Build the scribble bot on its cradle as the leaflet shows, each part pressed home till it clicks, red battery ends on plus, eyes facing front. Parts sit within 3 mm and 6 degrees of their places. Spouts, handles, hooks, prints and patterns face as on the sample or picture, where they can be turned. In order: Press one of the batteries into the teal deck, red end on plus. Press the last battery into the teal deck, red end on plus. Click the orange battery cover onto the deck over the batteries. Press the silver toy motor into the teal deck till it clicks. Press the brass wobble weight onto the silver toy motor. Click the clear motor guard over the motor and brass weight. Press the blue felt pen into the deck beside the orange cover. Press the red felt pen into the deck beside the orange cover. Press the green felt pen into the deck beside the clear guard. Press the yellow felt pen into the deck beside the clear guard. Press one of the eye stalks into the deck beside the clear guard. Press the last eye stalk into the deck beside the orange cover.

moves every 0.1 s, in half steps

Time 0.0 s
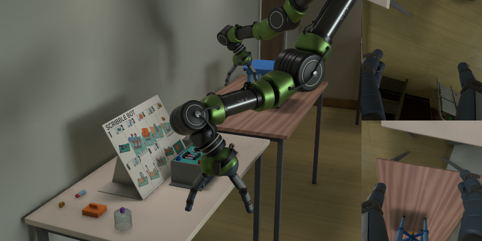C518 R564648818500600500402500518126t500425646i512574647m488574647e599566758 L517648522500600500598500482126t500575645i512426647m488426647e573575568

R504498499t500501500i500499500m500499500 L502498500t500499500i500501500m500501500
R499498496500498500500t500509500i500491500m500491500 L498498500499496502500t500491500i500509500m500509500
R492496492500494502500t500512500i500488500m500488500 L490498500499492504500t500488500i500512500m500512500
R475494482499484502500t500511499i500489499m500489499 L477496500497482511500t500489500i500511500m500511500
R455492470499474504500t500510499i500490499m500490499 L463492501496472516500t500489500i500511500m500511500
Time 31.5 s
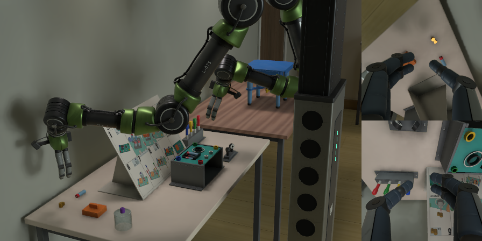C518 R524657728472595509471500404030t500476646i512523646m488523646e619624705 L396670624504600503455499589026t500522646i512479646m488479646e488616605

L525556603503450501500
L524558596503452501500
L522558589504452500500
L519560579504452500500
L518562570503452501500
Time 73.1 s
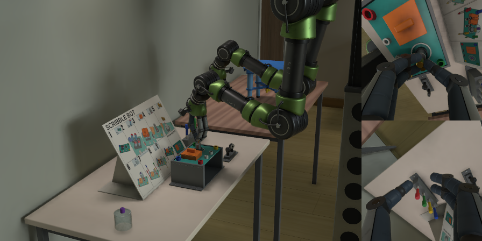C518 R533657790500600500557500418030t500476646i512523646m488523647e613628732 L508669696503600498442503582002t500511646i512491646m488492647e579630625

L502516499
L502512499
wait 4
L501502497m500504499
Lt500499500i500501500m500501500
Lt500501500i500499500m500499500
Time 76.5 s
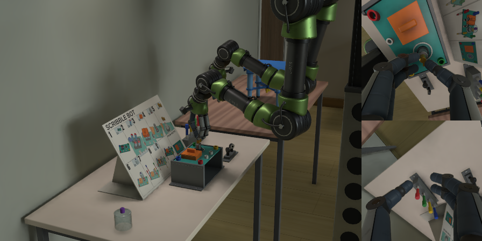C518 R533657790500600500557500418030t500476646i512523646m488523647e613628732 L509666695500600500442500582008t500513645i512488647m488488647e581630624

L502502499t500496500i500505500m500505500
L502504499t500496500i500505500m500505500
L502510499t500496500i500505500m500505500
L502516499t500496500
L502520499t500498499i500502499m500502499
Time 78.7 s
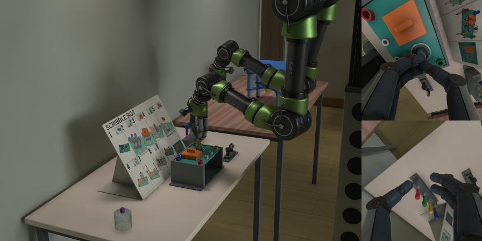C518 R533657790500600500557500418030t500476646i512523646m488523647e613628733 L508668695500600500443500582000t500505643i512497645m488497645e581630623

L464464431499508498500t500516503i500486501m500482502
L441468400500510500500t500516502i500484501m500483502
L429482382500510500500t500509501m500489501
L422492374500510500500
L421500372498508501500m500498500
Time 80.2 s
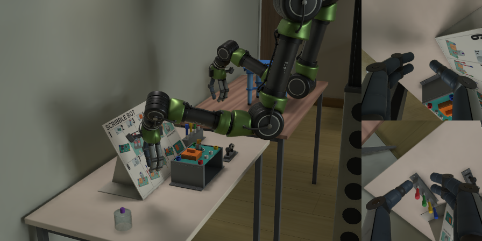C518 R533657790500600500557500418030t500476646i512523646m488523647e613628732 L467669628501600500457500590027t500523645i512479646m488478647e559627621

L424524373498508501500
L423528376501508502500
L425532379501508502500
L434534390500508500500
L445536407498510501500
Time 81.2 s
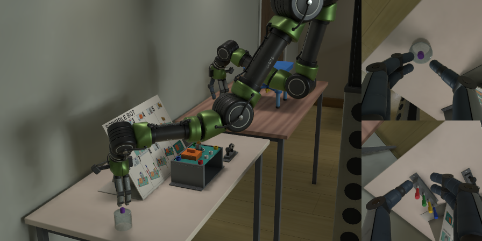C518 R533657789500600500557500418030t500476646i512523646m488523647e613628732 L446680595501600500466500594027t500523645i512479646m488478647e533615606

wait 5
L502498503
hold
hold
hold
L503504501501500502500
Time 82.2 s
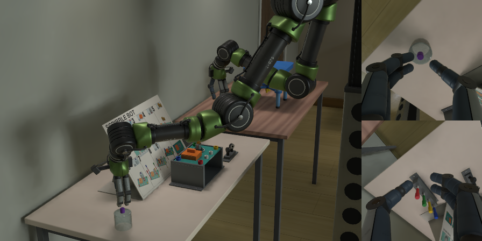C518 R533657789500600500557500418030t500476646i512523646m488523647e613628732 L446680595501600500465500594027t500523645i512479646m488478647e533615607

L503512501
L503524501
L502534499t500496500i500503500m500504500
L502534499t500495500i500504500m500505500
L502528499m500505500
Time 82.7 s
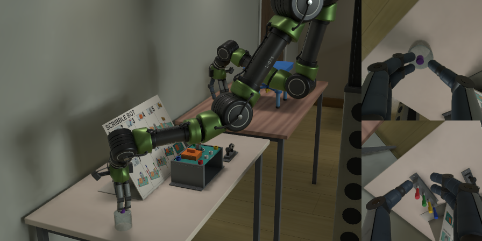C518 R533657789500600500557500418030t500476646i512523646m488523647e613628732 L446686595500600500465500594020t500519645i512481646m488482647e533615606

L503518501t500495500i500504500m500505500
Lt500495500i500504500m500505500
Lt500495500i500504500m500505500
Lt500495500i500504500m500505500
Lt500495500i500504500m500505500
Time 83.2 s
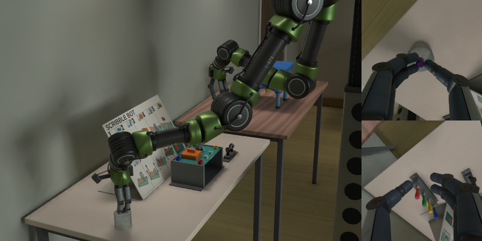C518 R533657789500600500557500418030t500476646i512523646m488523647e613628732 L446687595500600500465500594008t500512646i512487646m488488647e532615606

Lt500500501i500504500m500503500
Lt500501499i500504500m500501499
Lt500501499i500505500m500500499
L503496501t500495498i500501499m500504498
L503488501t500490497i500503498m500507498
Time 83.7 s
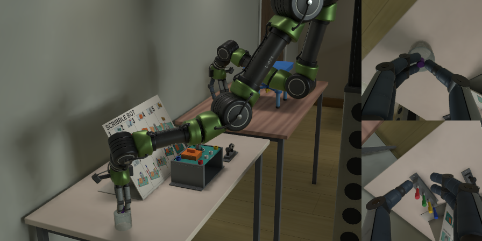C518 R533657789500600500557500418030t500476646i512523646m488523647e613628732 L446687595500600500466500594005t500512645i512489646m488489646e533615606

L505474504t500488496i500504498m500508498
L515456519i500506497m500508497
L527440540t500492497i500507497m500509496
L544428567m500510496
L558424591498500501500t500491496
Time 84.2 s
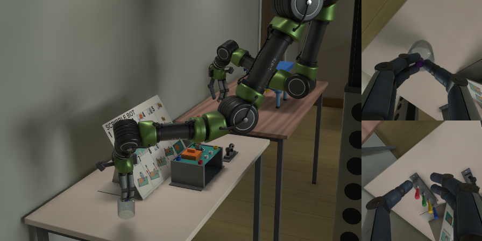C518 R533657789500600500557500418030t500476646i512523646m488523647e613628732 L450678601500600500465500594003t500510645i512490646m488490647e538618609

L570426608t500490496i500508497m500511496
L575432616t500489495i500509496m500512495
L577436622
L578442623
L580446622
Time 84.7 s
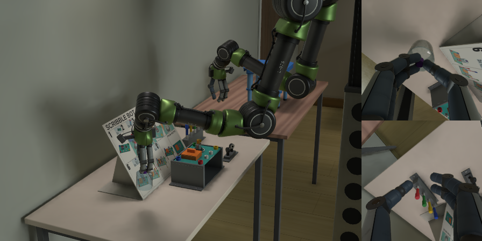C518 R533657790500600500557500418030t500476646i512523646m488523647e613628732 L464665624499600499465501594002t500510645i512490646m488490647e553626619

L581450624499500498500
L581452624
L580454627
L580456627
L580460627
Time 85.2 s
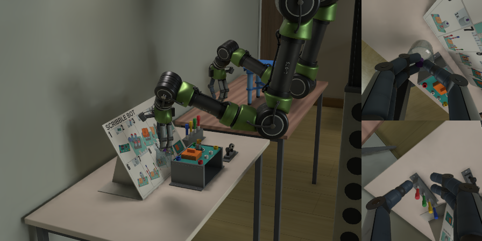C518 R533657790500600500557500418030t500476646i512523646m488523647e613628732 L479656649500600498465502594002t500510645i512490646m488490647e566629624

L582462626
L582464626
L583466628
L581468629
L583472628499500498500
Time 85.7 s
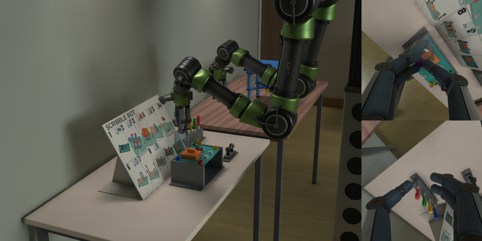C518 R533657790500600500557500418030t500476646i512523646m488523647e613628732 L495650674500600498465502594002t500510645i512490646m488490647e573630627

L581478624
L574486615
L565494599
L548502574
L534510548
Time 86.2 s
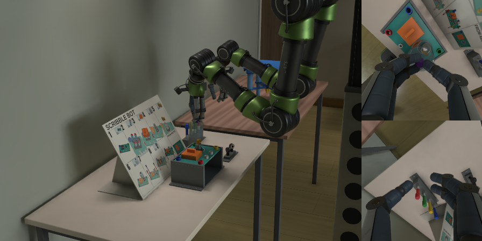C518 R533657790500600500557500418030t500476646i512523646m488523647e613628732 L508648694500600497465503594002t500510645i512490646m488490647e574630630

L518510524
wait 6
L501500497
hold
hold
L500506496499502503500
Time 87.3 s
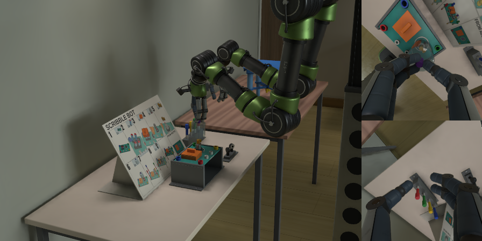C518 R533657790500600500557500418030t500476646i512523646m488523647e613628732 L509650696501600497465503594002t500510645i512490646m488490647e574630630

L500514496500502504500
L500526496
L501534497500500504500
L502542499
L502546499
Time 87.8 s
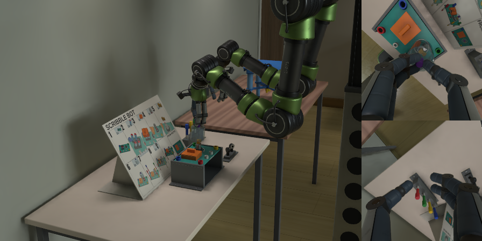C518 R533657790500600500557500418030t500476646i512523646m488523647e613628732 L509654696498600497466502594002t500510645i512490646m488490647e576630628

L502550499
L502548499
L503544498
L503536498
L503530498
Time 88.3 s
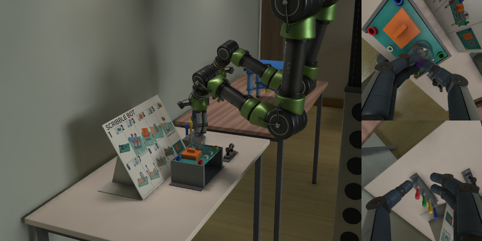C518 R533657790500600500557500418030t500476646i512523646m488523647e613628732 L509664696498600497466502594002t500510645i512490646m488490647e579630626

L502524499
L501522497
L501524497
L503530496t500490496
L503534496t500488495i500508497m500510496
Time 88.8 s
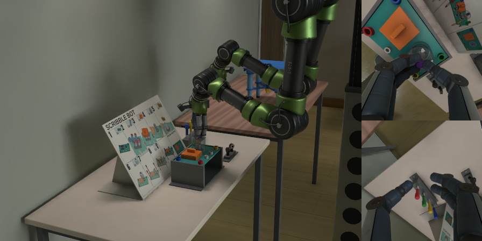C518 R534657790500600500557500418030t500476646i512523646m488523647e613628732 L509666696497600498466501594002t500509644i512491645m488491646e579630625

hold
hold
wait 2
L504516495t500495498i500504499m500506499
L504504495t500501500i500501500m500501500
L504500495t500501500i500499500m500498500
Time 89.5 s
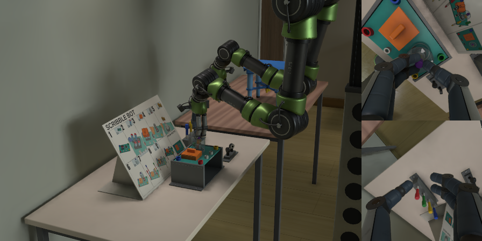C518 R534657790500600500557500418030t500476646i512523646m488523647e613628732 L508666696498600498466501594002t500509644i512490645m488490645e579630625

Lt500503500i500497500m500497500
Lt500503500i500496500m500496500
L504498495t500510501i500491501m500491501
L505488497t500512502i500489502m500489502
L503476501t500512502i500493501m500490502
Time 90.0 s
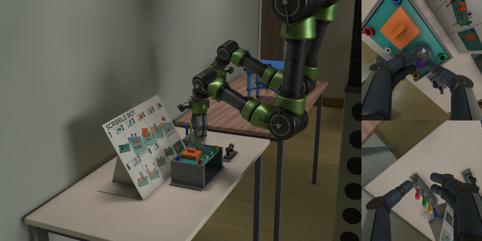C518 R533657790500600500557500418030t500476646i512523646m488523647e613628732 L509666696498600497466502594019t500518644i512482646m488481646e579630625

L499458514t500508501i500496500m500495501
L494444533t500502500m500499500
L486448570502500499500t500499500m500501500
L481462605
L476482633501500497500
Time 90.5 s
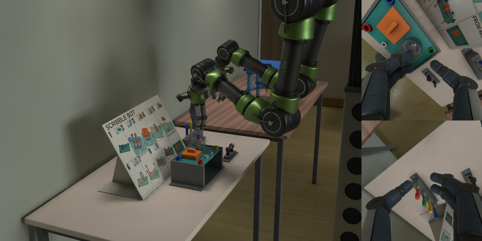C518 R533657790500600500557500418030t500476646i512523646m488523647e613628732 L507657704498600498466501594029t500523645i512478646m488477647e573629632

L474496645
L474506650502500499500
L475514647
L477522646504500500500
L475530640
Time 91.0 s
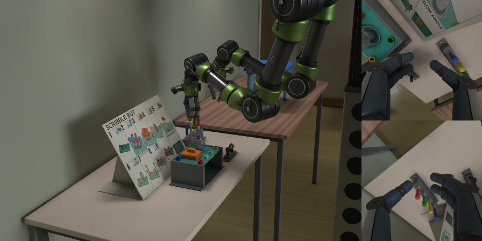C518 R533657790500600500557500418030t500476646i512523646m488523647e613628732 L502659733499600498466502594028t500523645i512478646m488478647e560623651

L478538625504500500500
L483544604
L487542571504500500500
L493536541
L496524518
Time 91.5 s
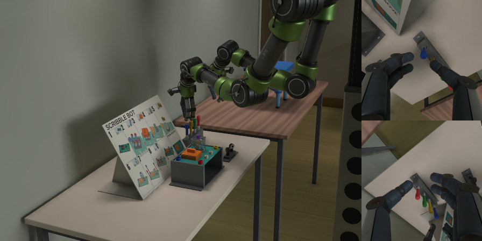C518 R533657790500600500557500418030t500476646i512523646m488523647e613628732 L498666753500600499466501594028t500523645i512478646m488478647e553615665

hold
hold
hold
hold
L501506497
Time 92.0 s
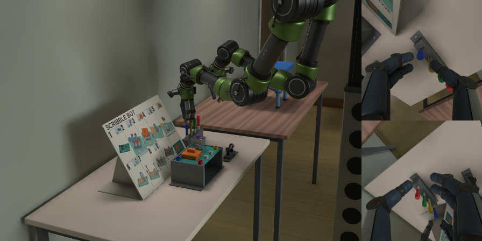C518 R533657790500600500557500418030t500476646i512523646m488523647e613628732 L498668754500600500466500594028t500523645i512478646m488478647e553615665

L500514496
L500528496
L500536496t500497500i500503500m500504500
L501536497t500496500i500504500m500505500
L501530497t500496500m500505500
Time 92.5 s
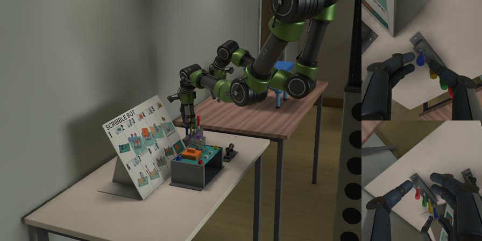C518 R533657790500600500557500418030t500476646i512523646m488523647e613628732 L498674754500600500466500594022t500520645i512481646m488481647e553615665

L501518497t500496500i500504500m500505500
Lt500496500i500504500m500505500
L501502497t500496500i500504500m500505500
Lt500496500i500504500m500505500
Lt500496500i500504500m500505500
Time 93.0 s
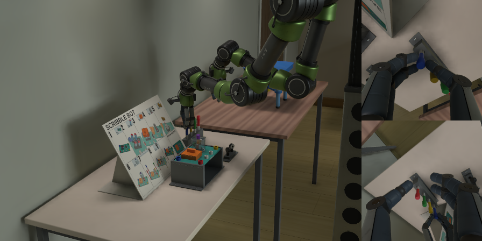C518 R533657790500600500557500418030t500476646i512523646m488523647e613628732 L498676753500600500466500594010t500514645i512486646m488488647e553615665

Lt500496500i500504500m500505500
Lt500501500i500504500m500501499
Li500504500m500500499
L502498499i500505500
L502490499t500498500i500499500m500501500
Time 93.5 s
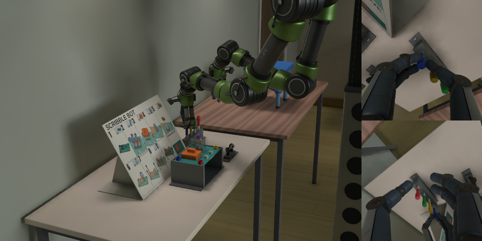C518 R533657790500600500557500418030t500476646i512523646m488523647e613628732 L498676754500600500466500594008t500516646i512491647m488489647e553615665

L502476499t500490497i500504498m500507498
L501454497t500485494i500508496m500511496
L500432496t500489495m500509496
L499418489499500498500t500488494i500510495m500511495
L498412476t500487494i500512495m500513495
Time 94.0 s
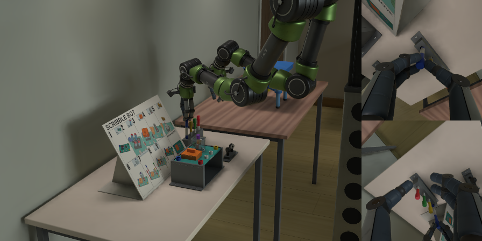C518 R533657790500600500557500418030t500476646i512523646m488523647e613628732 L497665753500600500466500594004t500512644i512491646m488490646e553615665

L496418445t500486494
L493426410497500499500m500513494
L490438380t500484492i500513494m500515493
L487446363496500497500t500482491i500514493m500517492
L487456354t500481490i500515493
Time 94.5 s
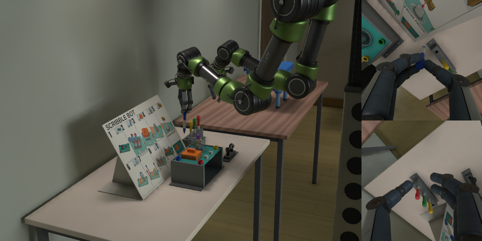C518 R533657790500600500557500418030t500476646i512523646m488523647e613628732 L496652734501600499466501594003t500511644i512492645m488491646e554620656

L488460351496500497500m500518491
L487466349495500498500
L487470349
L486474348
L486478348
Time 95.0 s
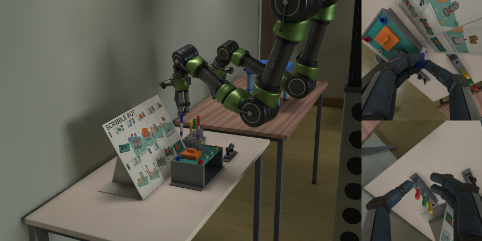C518 R533657790500600500557500418030t500476646i512523646m488523647e613628732 L493646706501600497466503594002t500511644i512492645m488491646e559625642

L486484348496500497500
L488490351495500498500
L489500366
L491508386495500498500
L493516419
